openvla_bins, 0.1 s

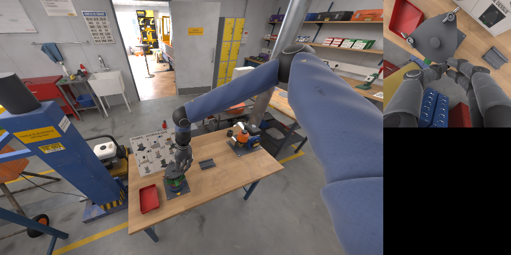R -49 239 751, -3 80 60, 62 -45 64, 0, tips 0 -10 176, 15 9 177, -15 9 178. Base. Camera 884, 0 -77 -63

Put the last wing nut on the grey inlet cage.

128 129 127 128 141 138 0 128 128 128 128 128 128 128 128 128 128 128 128
